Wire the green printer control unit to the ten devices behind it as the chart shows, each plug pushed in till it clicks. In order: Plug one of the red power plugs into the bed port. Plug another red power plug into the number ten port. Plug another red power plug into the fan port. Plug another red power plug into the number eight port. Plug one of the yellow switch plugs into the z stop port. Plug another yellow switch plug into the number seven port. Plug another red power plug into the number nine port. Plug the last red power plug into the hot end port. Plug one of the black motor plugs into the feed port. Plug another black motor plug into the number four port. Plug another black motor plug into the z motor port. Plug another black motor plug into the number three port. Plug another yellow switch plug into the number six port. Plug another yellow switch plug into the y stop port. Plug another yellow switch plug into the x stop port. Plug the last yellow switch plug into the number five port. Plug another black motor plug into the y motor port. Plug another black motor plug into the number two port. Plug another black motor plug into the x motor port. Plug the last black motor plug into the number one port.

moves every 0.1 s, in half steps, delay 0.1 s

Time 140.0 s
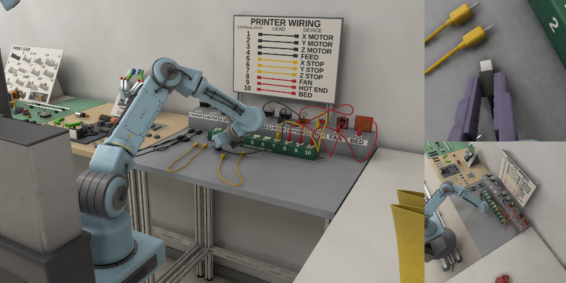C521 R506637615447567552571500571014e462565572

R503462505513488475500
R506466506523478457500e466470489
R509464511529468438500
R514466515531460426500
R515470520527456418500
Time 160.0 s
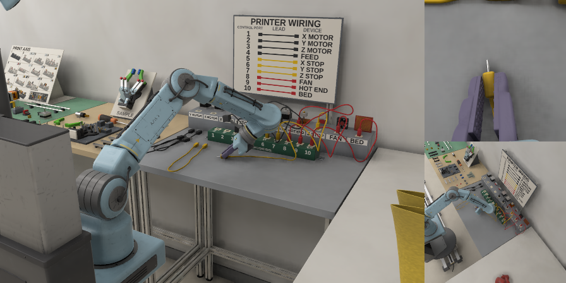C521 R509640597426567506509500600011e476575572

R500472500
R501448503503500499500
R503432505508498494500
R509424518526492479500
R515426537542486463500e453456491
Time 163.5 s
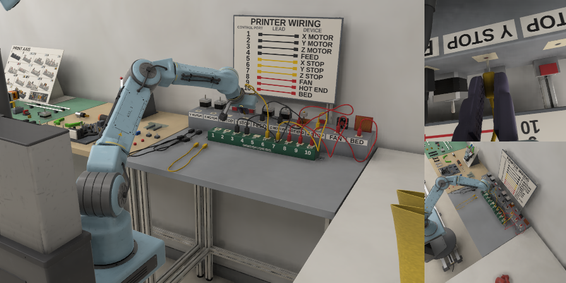C521 R532617653535574558415500552011e446569581

R500514500
R501520503
R501524503
R501522503
R501524503
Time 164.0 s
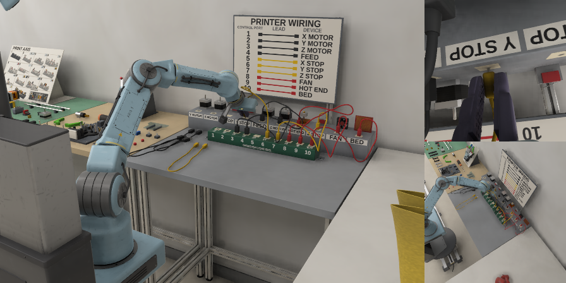C521 R532620653535573558415500552011e446569581

R501526503
hold
hold
R501512503
R501506503
R501502503
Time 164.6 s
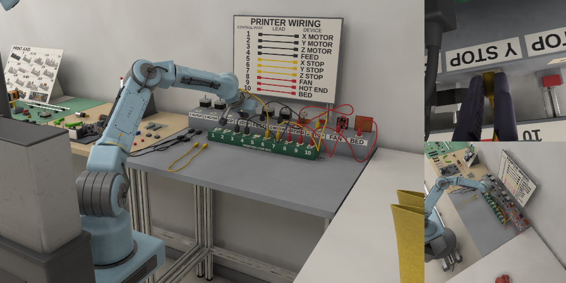C521 R532621653535573558415500552011e446570581

R501498503
hold
hold
R501506503e499504504
R501510503503498499511e498506506
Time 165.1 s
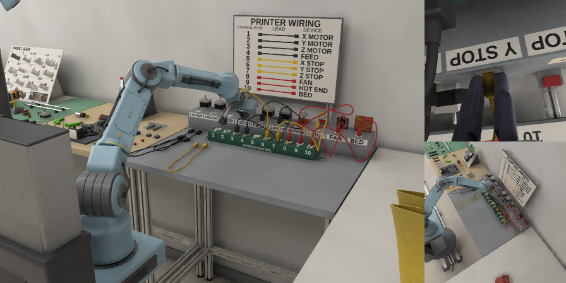C521 R532621653535574557415499552011e446570581

R501506503e499504502
R502496501500500500500
R500494500
R498494499
R493490496
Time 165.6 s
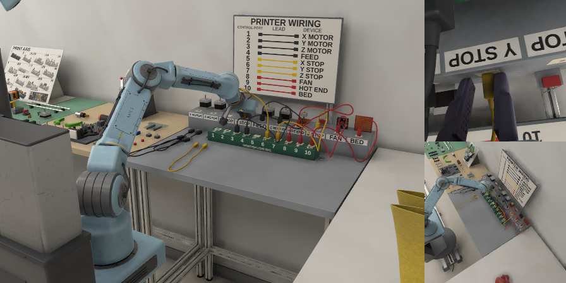C521 R532621653535573558414499552022e446570581

R490480491
R489464484
R487454481
R482446477
R473446474
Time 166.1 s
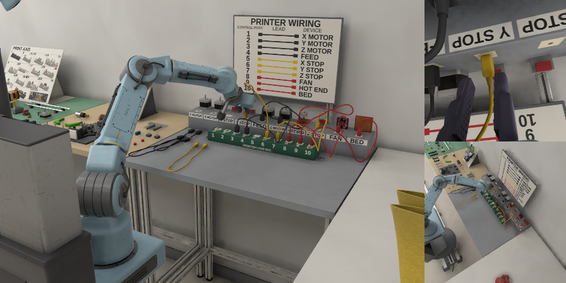C521 R529614650535573558414499552022e443565578

R459452470
R449458464e448456466
R451472465
R462486475
R482496486
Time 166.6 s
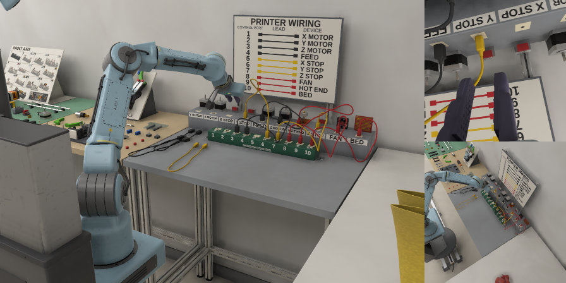C521 R518602641535573559414499552022e432554570

R493500496
hold
hold
hold
B500506500
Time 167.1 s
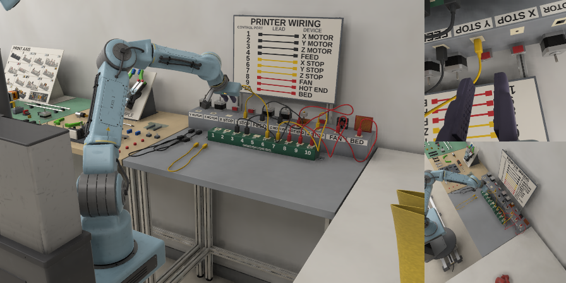C521 R516602640535573558414499552022e430552567

B499518500
B499533500
B500545500
B500553500
B500558500
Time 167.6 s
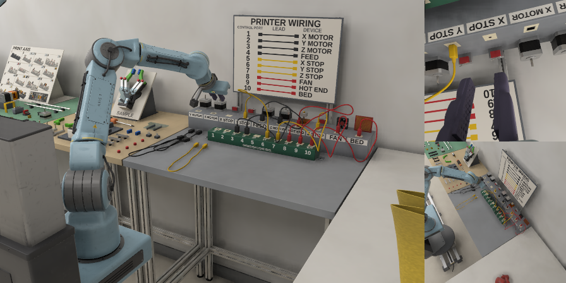C521 R500602649534573558414499552022e414552577

B500559500
B499559500
B499555500
B500546500
B500535499
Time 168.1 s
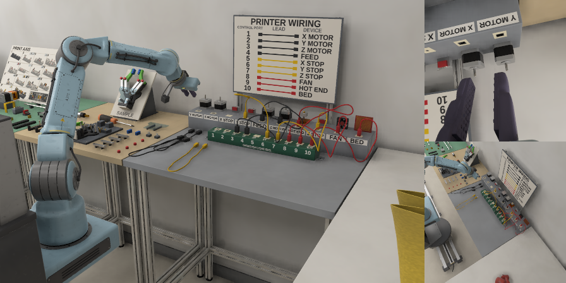C521 R474602665535573558414499552022e388552592

B500523499
B500510500
hold
hold
hold
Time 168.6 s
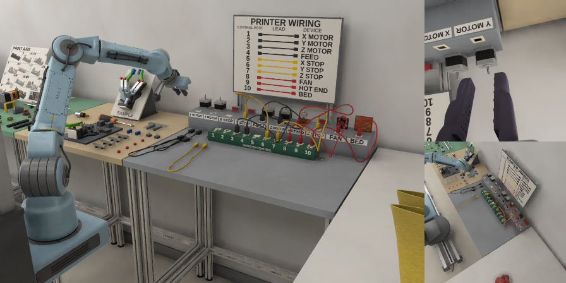C521 R469602667535573558415499552022e383552595

hold
hold
R501500490504508508509
R501500477510518516500
R501498458520536530500
R502498442528550543500
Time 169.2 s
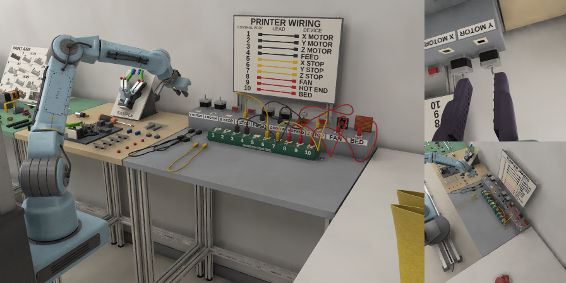C521 R469602664534573559420489559031e382550593

R510498425532562555500
R516500419535566560500e498480474
R521500412536570563500e504482476
R525498411536568564500e510484476
R530500415535568566500
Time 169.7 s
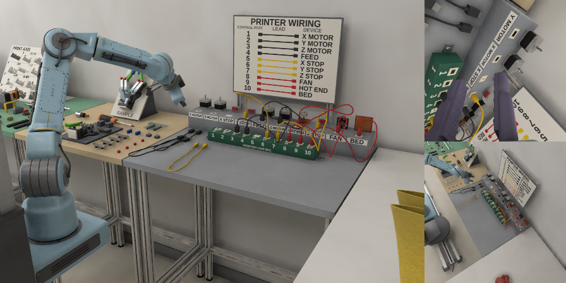C521 R473601643532571563486438577031e382544585

R535506425533568566500
R542516438531566565500
R551530447532566568500
R556546459532566569500
R559558463532568569500e569542540
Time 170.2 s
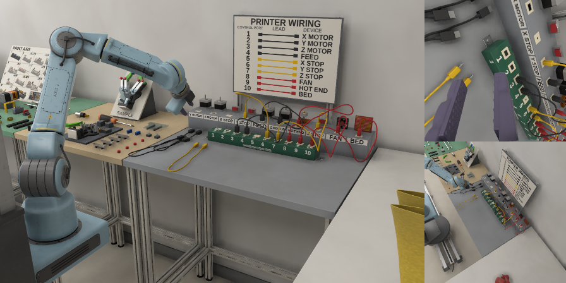C521 R484606625528569567568437537031e394547587

R552564469530566569500e567546539
R545566471528564568500e565546532
R537562476525554559500e559542526
R527554483520542547500
R514540490513528530500
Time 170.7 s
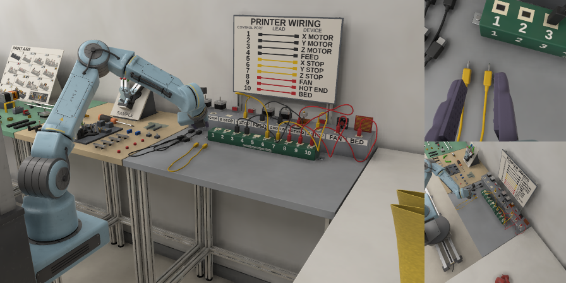C521 R496622618525567570597488478031e410558595

R508526494505514516500
R503512499
R501504498500502500500
R498500499
R500500500500500500500
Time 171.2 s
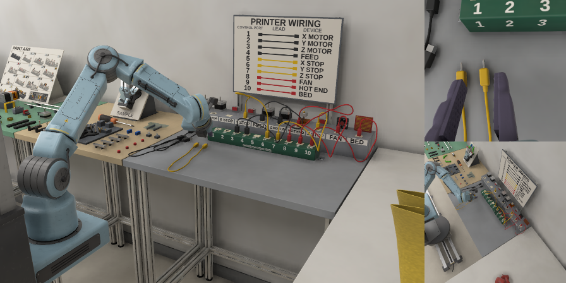C521 R497627617525567570594500467031e412560597

hold
R499500502500500500491
R496506505500502500500
R494514511500504500500
R494526517500506500500
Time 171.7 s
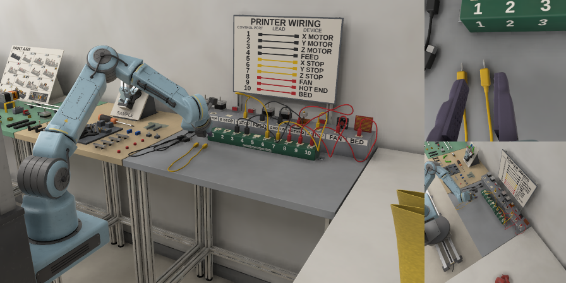C521 R497628617525567570594500466022e412561598

R493536521500508500500
R492542516
R496540507
R500530500500502500500
R500520500500502500493
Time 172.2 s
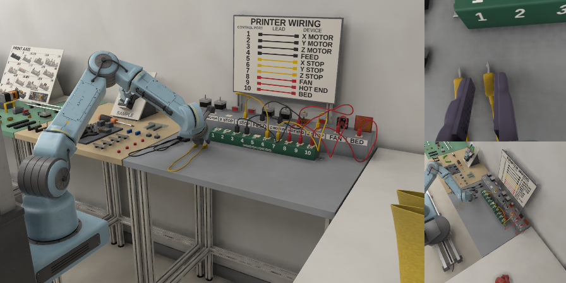C521 R496638621528567569593500462022e412567603

R497510501
R496504501e496506507
hold
R497500501
hold
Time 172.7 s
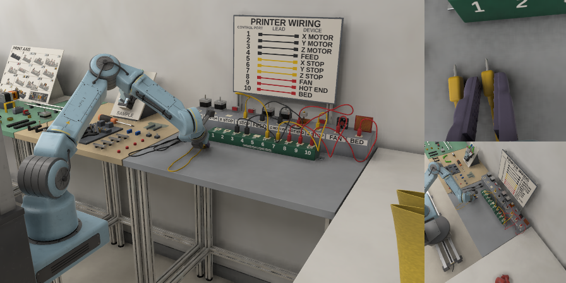C521 R495640621528567569592500462015e411568604

R500500500500500500484
hold
hold
hold
hold
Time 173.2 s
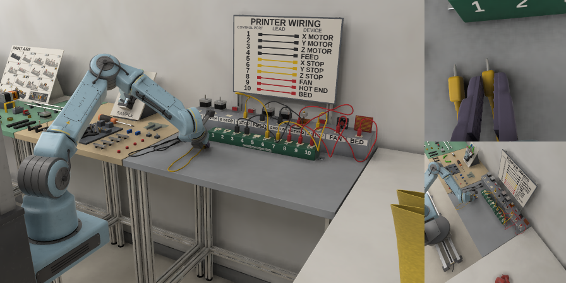C521 R495640621528567569592500462012e411568604

hold
hold
hold
R496494492
R490488484
R485480476500498500500
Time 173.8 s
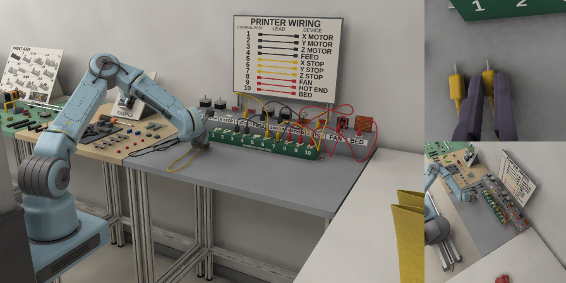C521 R495639620528567569592500462011e411567604

R482474473497496497500
R487464477492486487500
R493456489487474475500
R497452497480458458500
R498446499473444443500e473470479
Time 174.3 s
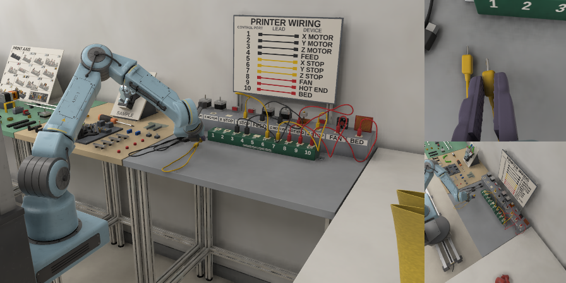C521 R491629615528568568596479481011e406557597

R499444502467434434500e472470476
R497446503466432432500e475468473
R497446503466430432500e475466468
R497448503465430434500e477468467
R495450503465428434500e480468464
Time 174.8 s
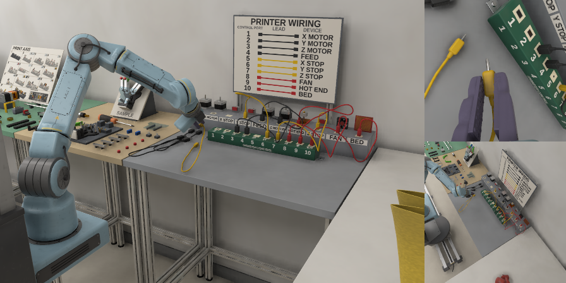C521 R491616616530570564563435542011e400550591

R495450503463426433500e481468462
R495460503463426433500e484472465
R496472505462428435500
R499486510462428437500
R503494518461428439500
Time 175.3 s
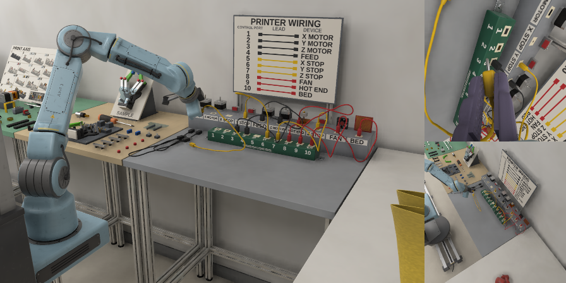C521 R489605617532573560467450580011e396542580

R511498529464428442500
R520502542466432444500e517512512
R533504559472448457500e524528535
R540502576480464470500e533540547
R548502585490480484500e541550556
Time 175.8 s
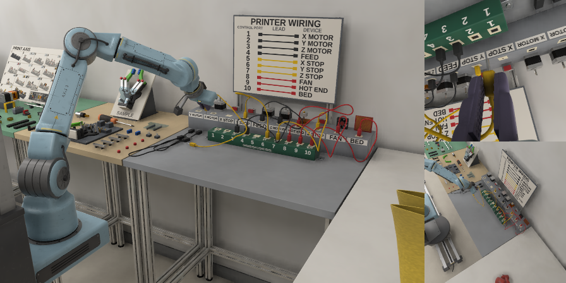C521 R496605630534575556416497554011e402547585

R552504591e546560557
R557504597e553570557
R556502592e558574549
R550502580e555568537
R541504566
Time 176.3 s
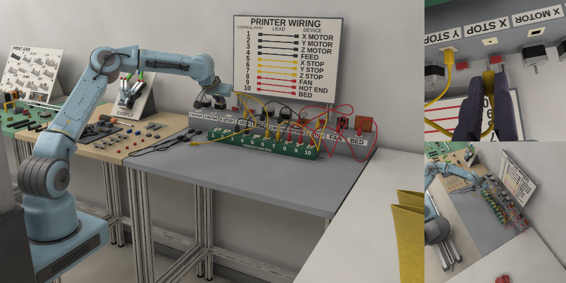C521 R511605654534575556414500551011e417565599

R531512552
R521524539
R512534521
R506540508
R501536503
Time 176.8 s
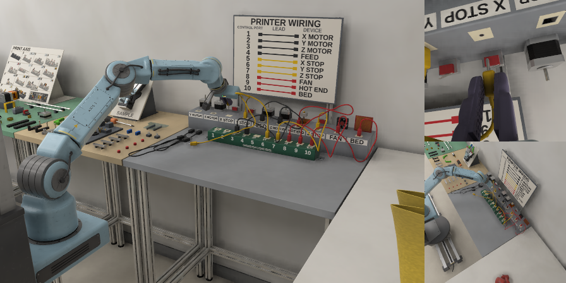C521 R516612663534575557414500552011e424574603

R500522500
R500510500
hold
hold
hold
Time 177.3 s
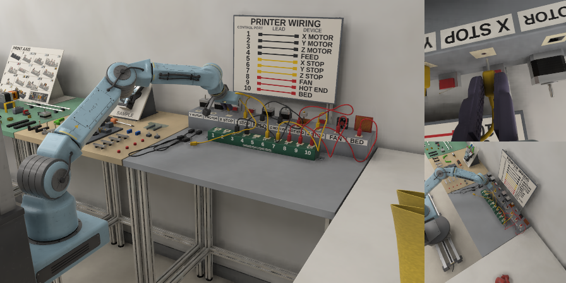C521 R516615663534575557415500552011e424575603

R499500496501500498500
R501502492503500497500
R500504494
R500508500
R499510502
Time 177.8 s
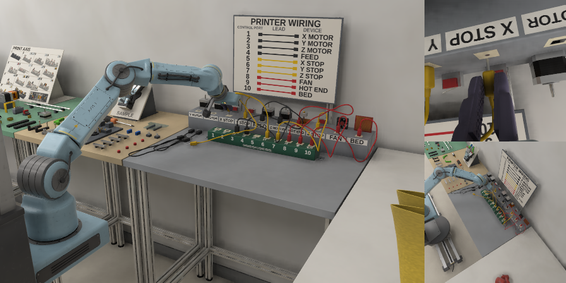C521 R516616662535574558415500552011e423574603

R500512500
R500516500
R500520500
R500522500e497512509
R500522500
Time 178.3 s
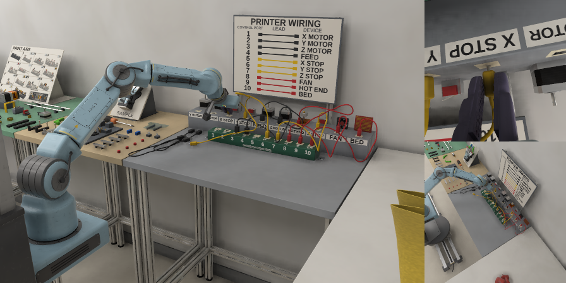C521 R516619662536573558415500552011e422575604

R500524500
R500524500
R500518500
R500516500
R500512500
R500506500
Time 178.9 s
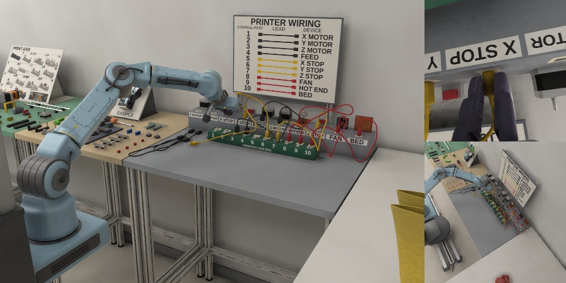C521 R516620662536573559415500552011e422575604

R500500500
R500496500
hold
hold
R500504500
R500510500501500498511
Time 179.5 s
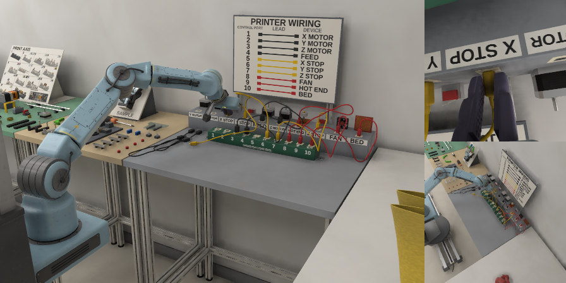C521 R516620662535574558415500552011e423575604

R500506500500500500500
R501494498
R500490500
R497494501
R493490496
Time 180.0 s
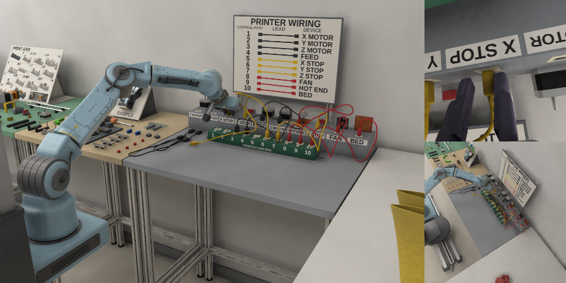C521 R516620662535574558415500552022e422575604

R489478488
R487460481
R486448479
R488444479501502503500
R486450479501504509500
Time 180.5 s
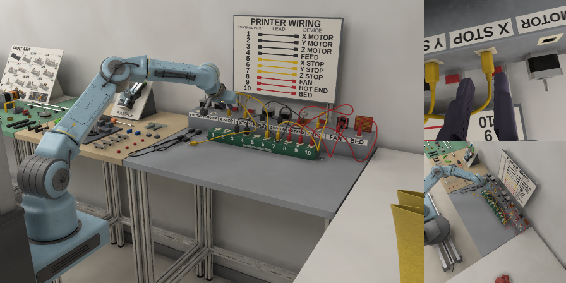C521 R513612659535573558415500552022e419569601

R470464458503510530500e490470478
R450474433505520554509e491462470
R433486408505532575500e495456458
R426500400499538586500e502460456
R422522398491540592500e510472463
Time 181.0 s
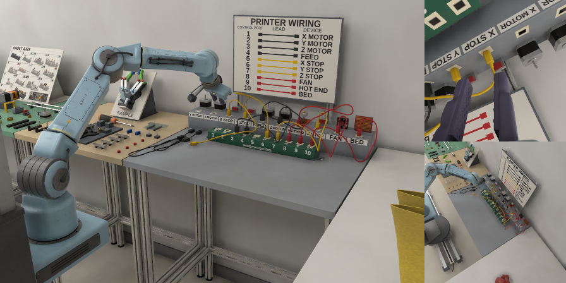C521 R503603644515581557430469564030e416559594

R428544407484540592500e523490476
R445566436474542591500
R463578465464542589500
R483584494457540587500
R496576513452536581500
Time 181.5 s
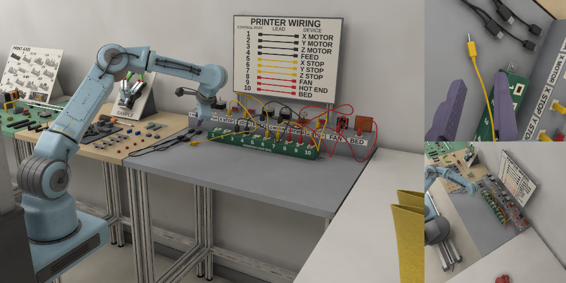C521 R485618624461581544506454589031e429564591

R507552530452530568500
R515528537457524555500
R517510531472514533500e568562480
R514504521486506516500e544538481
R504500512e520516490
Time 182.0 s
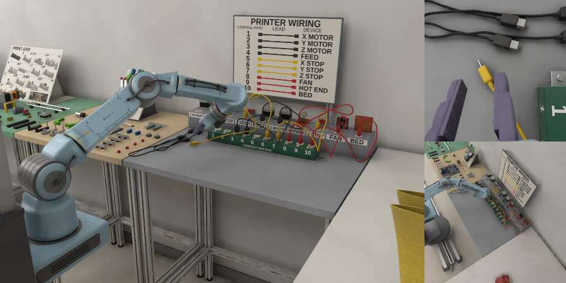C521 R488627632433568529539498592031e448583589

Re505504497
R500500500
hold
hold
R494506498500502500500
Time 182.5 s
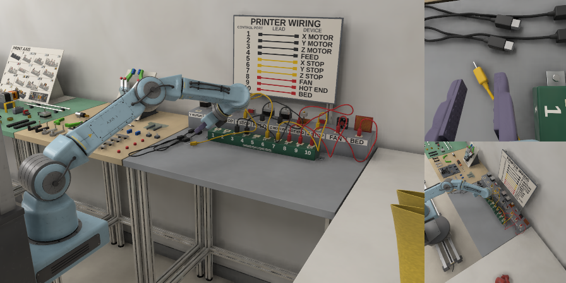C521 R488627633432567529539500592031e449583588

R489514496500506500500
R480524496500510500500e475478511
R475536494500512500500
R481542494498510499500
R490540499
